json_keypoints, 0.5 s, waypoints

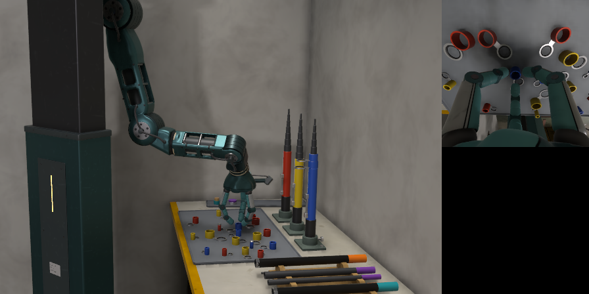R 290 -281 36, 0 0 -100, -95 -32 0, 30, tips 0 -23 152, 20 12 152, -20 12 152. Base. Camera -1062 -1232 548, 79 59 -17, 61 -80 1
{"arm": {"points": [290.1, -281.4, 156.4, 313.5, -273.2, 36.3, 266.1, -289.1, 36.4], "thumb": [0.0, -22.9, 152.3], "index": [20.5, 11.8, 152.1], "middle": [-20.2, 11.6, 152.2]}, "base": [0.0, 0.0, 0.000]}

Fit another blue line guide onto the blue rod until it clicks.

{"arm": {"points": [290.2, -281.4, 145.6, 305.8, -276.1, 25.6, 274.2, -286.7, 25.6], "thumb": [0.0, -13.4, 150.3], "index": [11.1, 5.9, 149.2], "middle": [-10.8, 5.7, 149.3]}}
